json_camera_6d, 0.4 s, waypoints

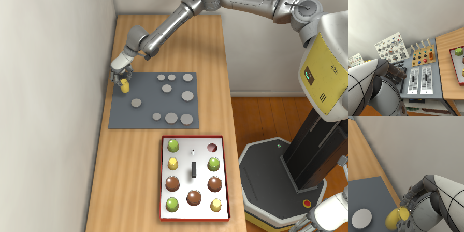R -233 -163 1477, 0 55 84, -86 43 -28, 26, tips 15 27 134, 26 69 136, 6 70 135, -11 45 62. L 379 296 890, 0 55 83, 85 -44 28, 104, tips 9 10 133, 25 -112 135, 6 -113 135, -11 -113 131. Base. Camera 1268, 0 -55 -83
{"right": {"position": [-0.233, -0.163, 1.477], "rotation": [0.517, 0.716, -0.469, -0.856, 0.433, -0.283], "gripper": 0.026, "thumb": [0.015, 0.027, 0.134], "index": [0.026, 0.069, 0.136], "middle": [0.006, 0.070, 0.135], "ring": [-0.011, 0.045, 0.062]}, "left": {"position": [0.379, 0.296, 0.890], "rotation": [-0.519, -0.712, 0.472, 0.855, -0.435, 0.283], "gripper": 0.104, "thumb": [0.009, 0.010, 0.133], "index": [0.025, -0.112, 0.135], "middle": [0.006, -0.113, 0.135], "ring": [-0.011, -0.113, 0.131]}, "base": [0.000, 0.000, 0.000]}

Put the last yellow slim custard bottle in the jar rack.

{"right": {"position": [-0.158, -0.114, 1.416], "rotation": [0.632, 0.647, -0.428, -0.775, 0.529, -0.346], "gripper": 0.011, "thumb": [0.017, 0.049, 0.128], "index": [0.024, 0.057, 0.132], "middle": [0.006, 0.060, 0.131], "ring": [-0.011, 0.046, 0.060]}, "left": {"position": [0.379, 0.296, 0.890], "rotation": [-0.519, -0.713, 0.472, 0.855, -0.435, 0.283], "gripper": 0.104, "thumb": [0.009, 0.010, 0.133], "index": [0.025, -0.112, 0.135], "middle": [0.006, -0.113, 0.135], "ring": [-0.011, -0.113, 0.131]}, "base": [0.000, 0.000, 0.000]}
